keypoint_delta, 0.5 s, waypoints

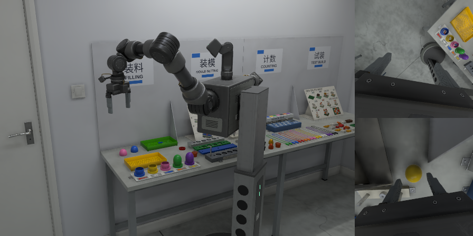R 559 798 2511, 0 100 0, 79 0 61, 64. L -273 373 1447, 0 100 0, 53 0 85, 110. Base. Camera 1660, 0 28 96, 100 0 0

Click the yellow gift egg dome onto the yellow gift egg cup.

R500538498500499499500499499 L500500500499500500499501500 B500500500
